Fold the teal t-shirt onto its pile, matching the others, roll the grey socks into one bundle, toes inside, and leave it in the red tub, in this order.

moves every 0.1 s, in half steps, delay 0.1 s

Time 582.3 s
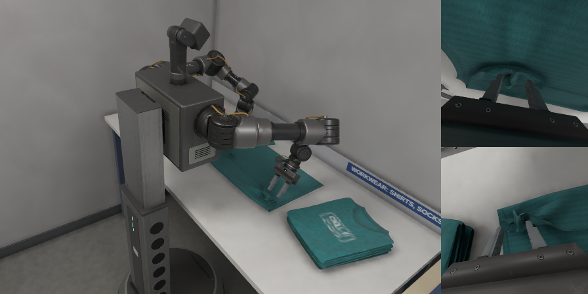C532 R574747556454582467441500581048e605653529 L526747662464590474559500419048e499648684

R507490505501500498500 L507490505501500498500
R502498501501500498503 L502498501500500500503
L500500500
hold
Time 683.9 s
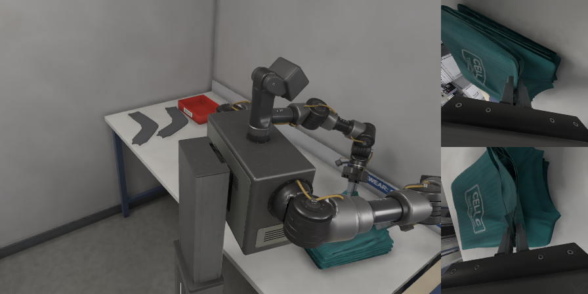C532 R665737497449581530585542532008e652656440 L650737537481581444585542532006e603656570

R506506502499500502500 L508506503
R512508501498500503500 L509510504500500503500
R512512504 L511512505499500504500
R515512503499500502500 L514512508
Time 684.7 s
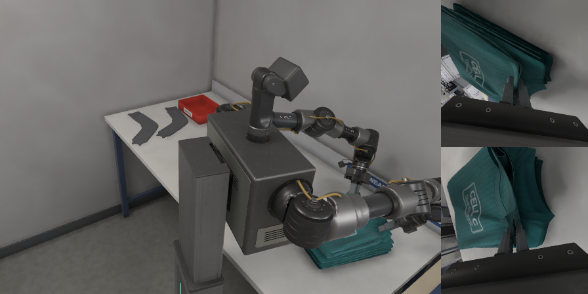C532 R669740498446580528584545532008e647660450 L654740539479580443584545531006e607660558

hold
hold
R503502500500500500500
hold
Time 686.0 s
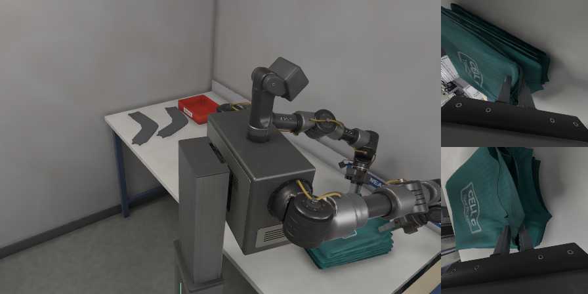C532 R670741498447580529584544532018e646661451 L655741539479580444584544532019e607661557

R506504502503500492500 L506504502503500492500
R509504504505500489503 L509504504502500490503
R517506507505500486500 L517506507505500486500
R529506511507500483500 L529506511507500483500
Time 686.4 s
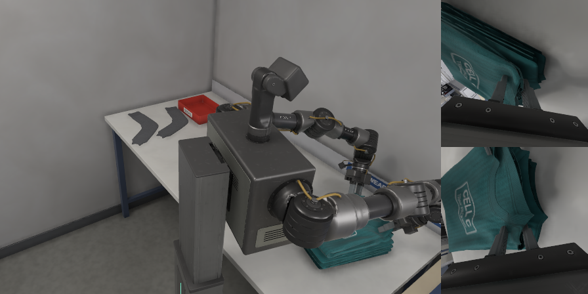C532 R672742499452582531586538533030e647661449 L656742540484582445586538533030e607661560

R543504518509500477500 L543504515509500477500
R546504518510500475500 L546504518510500475500
R540504513508502479500 L539504515508500479500
R525500506505502482500 L526498511505500482500
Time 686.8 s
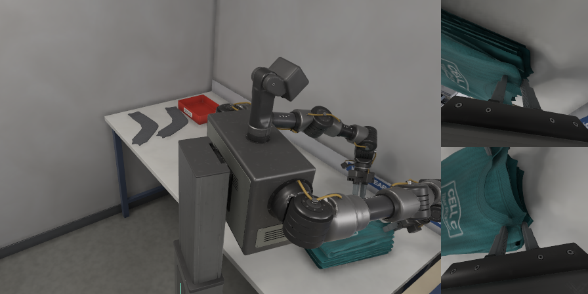C532 R679743502464586535591524535030e648661448 L664743542496587450591523534030e606660562

R516488499506500485500 L514488508506500485500
R512474496505500486500 L509474509505500486500
R510462497504500488500 L505462506504500488500
R504456498504500491500e516482453 L503456507504500491500
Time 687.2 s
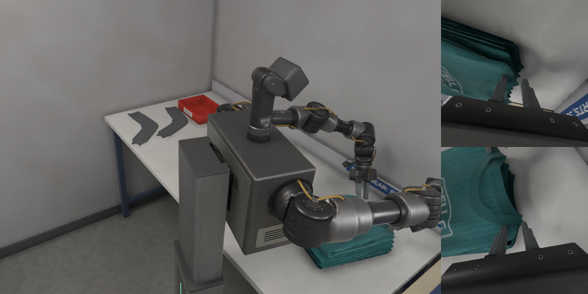C532 R683741502474588539593512535030e652659439 L668741544506588454593512535030e603659570

R502454497505500493500 L498456506503500492500
R502462497502500497500 L498462503
R501474498 L498474503501500498500
R499486502 L499486502
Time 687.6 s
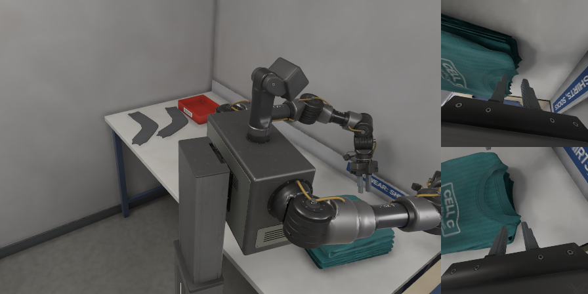C532 R684732501479589541594506535030e655655431 L668732546511589456594505535030e599654578

R500494500500500500500
hold
hold
hold
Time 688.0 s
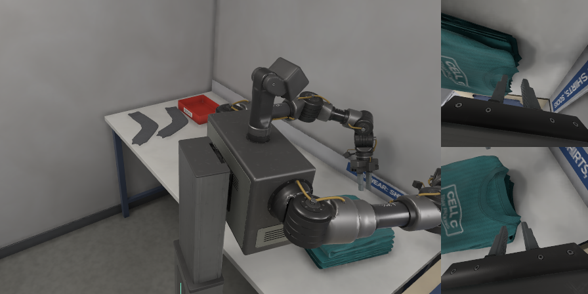C532 R684730501480589541594506535030e655654430 L668730546511589456594505535030e599653579

R497492498498500499500 L496492499503500500500
R495482494496500495504 L492482501506500499504
R490464486493500493500 L483464503510500500500
R483448479490498490504 L472450505514500500503
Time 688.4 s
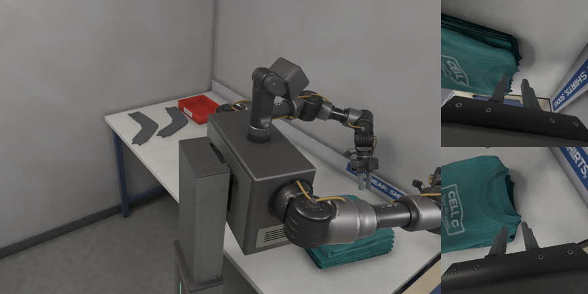C532 R684729501481590540594505535032e655652429 L667729546512590458594504535034e598651580

R475436473486498488500 L463434504517500500500
R470432469485500487503e504438463 L456430503520500499503
R467432467483500486500e501426467 L454432502522500500500e478432521
R461436465483500486500e496424475 L450438502520500502500e480426515
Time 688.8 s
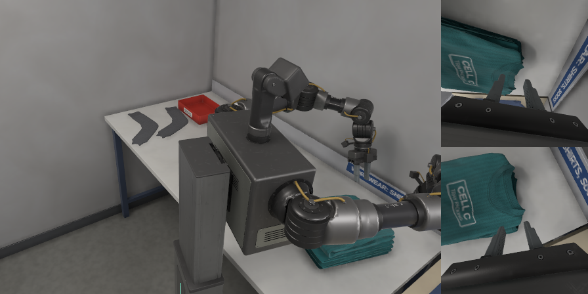C532 R680717496488594532594500535039e657643421 L660716547512594469593499535040e594643586

R458440466485500487500e492422480 L447442499519500501500e478422511
R454448465484502489500e487422484 L441448498519500501500e475424507
R452450464485502490500e483422486 L438448498520500499500e474422502
R446452462486500488500e479422488 L435452496520498499500e475424497
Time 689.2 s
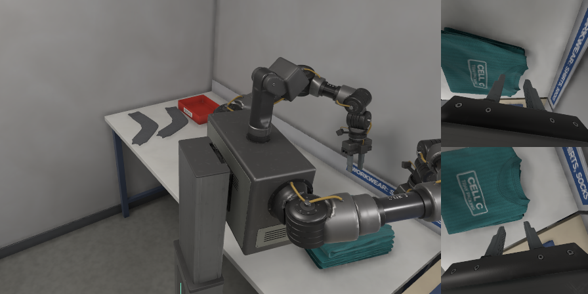C532 R671704488498598521594494535039e655627416 L649704547512598483593494535040e589627589

R443454460486500488500e476424488 L430456495519498501500e475426494
R441456459486502488500e473424493 L428456491519498501500e474424489
R444466458487502491500e471432497 L431464491516500501500e474432484
R449472464489500492500 L440472492513500502500e480448486
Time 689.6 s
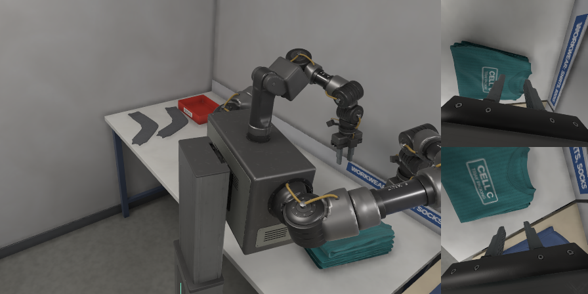C532 R660695480508599511593489534039e650611413 L635695546513599497593488535040e583611589

R462482474492500494500 L455482495509500501500
R477490484495500497500 L473490496506500502500
L490496498
R498498499
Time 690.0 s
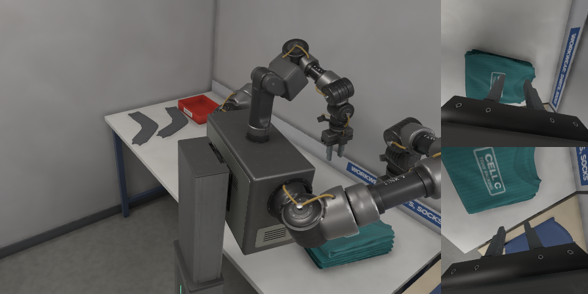C532 R651691474513599506593486535039e647603412 L625690545513599505593486535040e580604587

L500500500500500500500
hold
hold
hold
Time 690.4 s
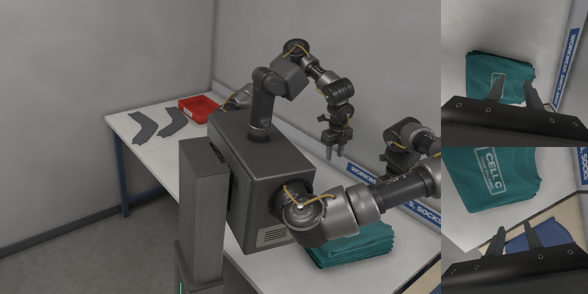C532 R651690474513599505593486535039e647603412 L625690545513599505593486534040e580603587

hold
B498500495
B494500487
B490500477
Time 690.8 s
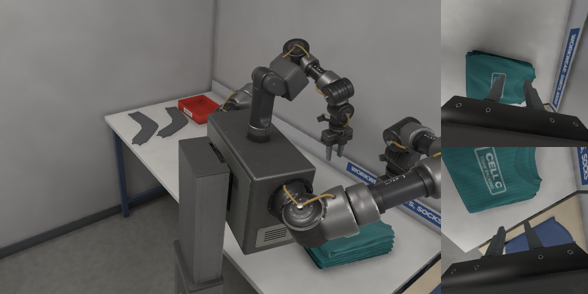C532 R651690474513599505593486534039e646603412 L625690544513599505593486534040e580603586

L496498495 B486500468
L497498493 B483501459
R498500496 B479501451
R500500497 B475501444
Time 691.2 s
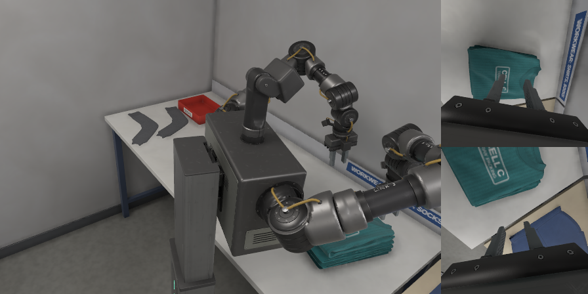C532 R646690460513599504596486526039e636603399 L627690533513599504596486526040e586603579

L498498499 B473502438
B470502431
R498498496 B468502429
L498498499 B466502425
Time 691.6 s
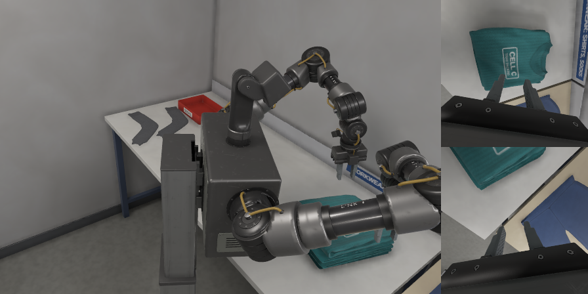C532 R632690434514599502599486508039e611603376 L627690509514599501599486507040e595603562

R497498500498502499500 B466503421
L500500500 B465503420
R499500502500500500500 B465503421
B465503422
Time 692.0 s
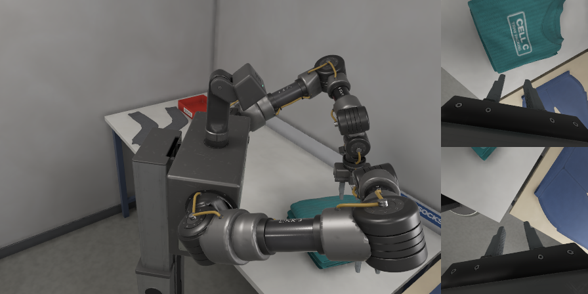C532 R608690405514599498598486483039e573603354 L620690479514599498598486483040e602603538

B465503421
B466503424
B468502428
B470502433
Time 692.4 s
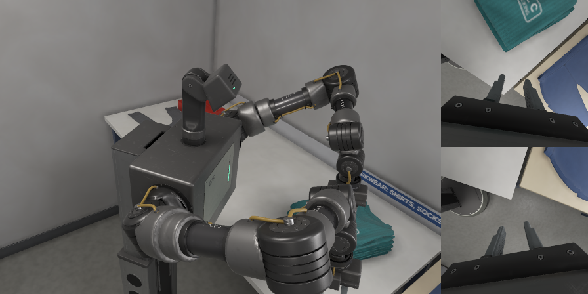C532 R577691383513599495591486461039e531603342 L607690452513599495591486461040e603603514

L500500503 B473502439
B476502445
B479501453
L503500502 B482501461
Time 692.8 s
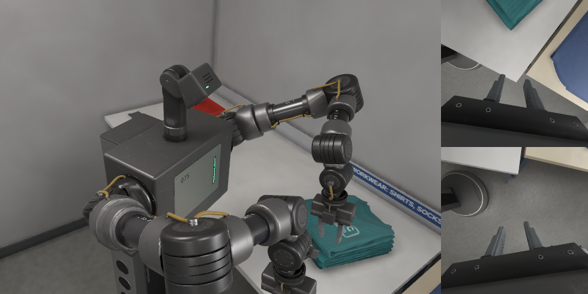C532 R549690372512599493582486444039e496603340 L591690434512599492582486444040e600603495

B486501468
R503500502 B490501476
R504500501 L502502501 B494501486
R504500501 L503502502
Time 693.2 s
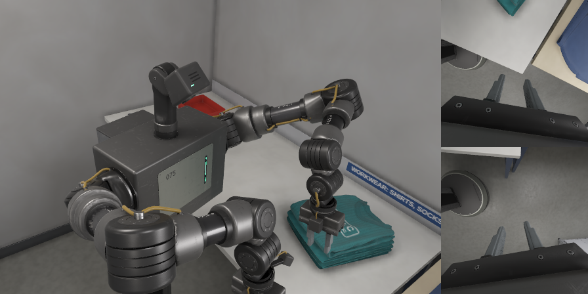C532 R533690368511599491576486436039e478603342 L582690426511599491576486437040e596603486

R504500501 B494501499
B485501499
B475501501
B466500504
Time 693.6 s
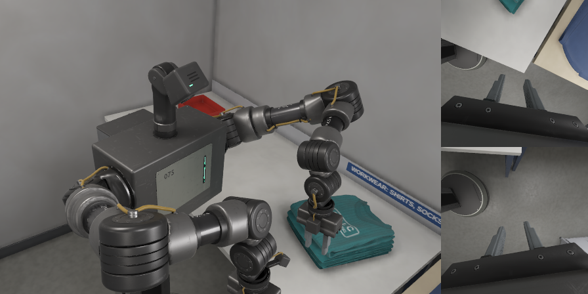C532 R531691369510599491575487435039e474603344 L580691426510599491575487435040e594603487

B458500506
B451500504
B444500504
B439500505
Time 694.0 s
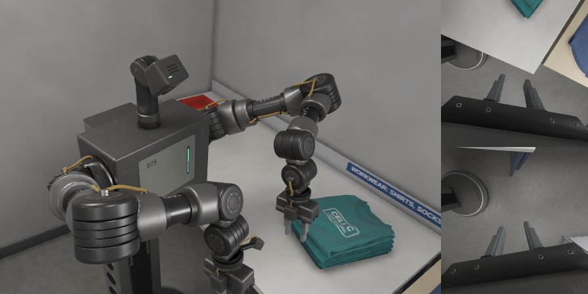C532 R517690381511599491575486435039e461603355 L566690438511599491575486435040e581603498

B435500504
B432499504
B431499504
B431499503
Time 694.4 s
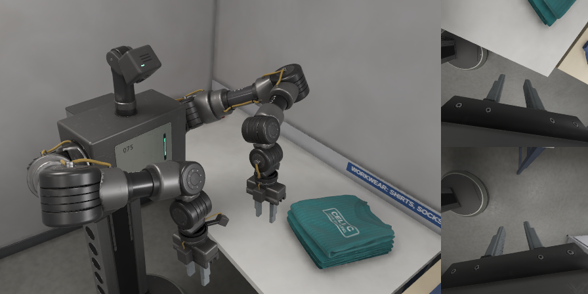C532 R496690400511599491575486436039e440603374 L545690457511599491575486436040e559603517

B434499501
B436499501
B440499500
B446499500
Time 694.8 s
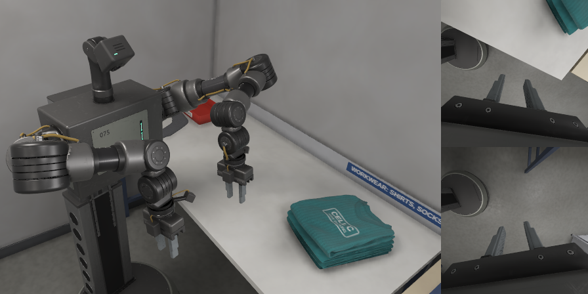C532 R475690419511599491576486436039e419603393 L523690477511599491576486436040e537603537

B453500500
B460500499
B469500500
B479500500
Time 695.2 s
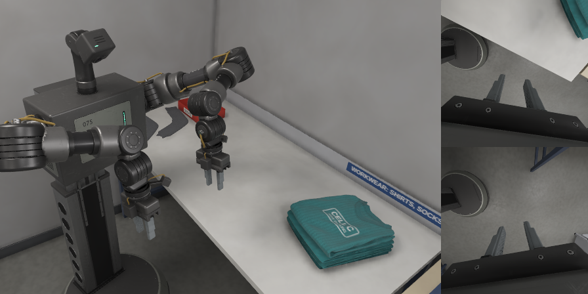C532 R458690433511599491576486436039e403603406 L506690491511599491576486437040e521603551

B489500500
B496500501
B500500505
B501500513
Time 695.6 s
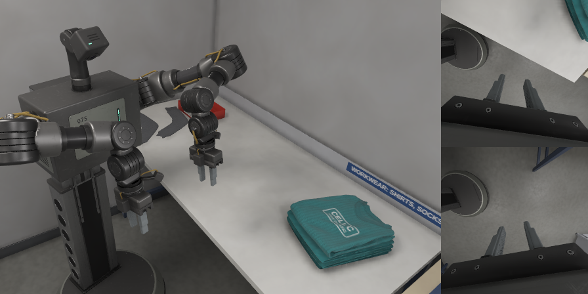C532 R454690437511599491576486437039e398603410 L502690495511599491576486437040e516603555

B500500521
R499498504 B500500529
B500500536
R502500504 L500500503 B500500543
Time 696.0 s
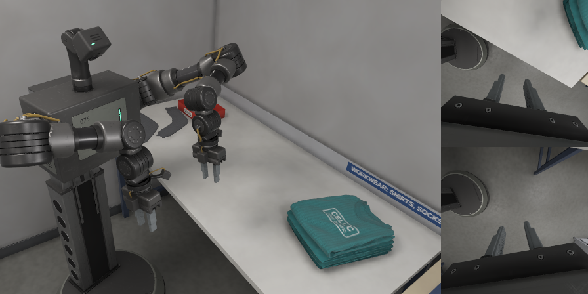C532 R460690441511599492580486441039e406603411 L505690502511599492580486441040e515603563

B500500550
R502500501500498500500 L502500501 B500500556
B500500561
B500500567
